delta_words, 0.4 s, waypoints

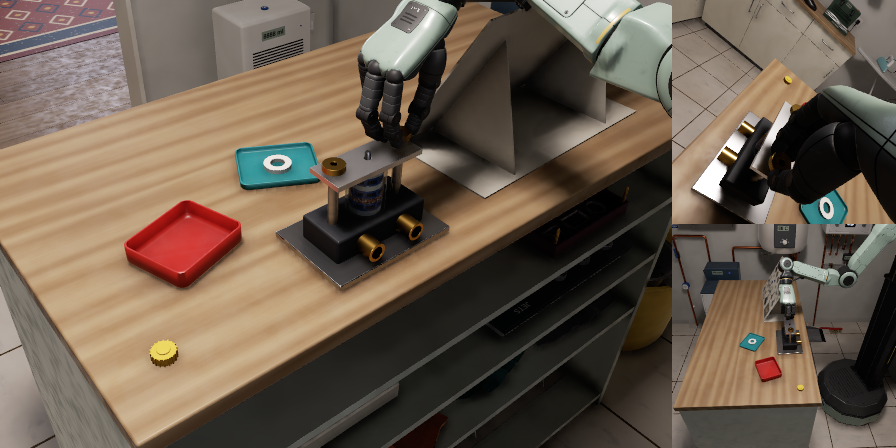R 95 476 807, -1 100 1, -76 0 -65, 19, tips 19 36 148, 30 74 150, 8 76 150, -13 52 67. Camera 628, 1 62 79, 100 -2 0

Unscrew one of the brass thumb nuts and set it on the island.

R left 1 up 4 tipaway 0 close 15t501516495i499492497m500492497r500500500
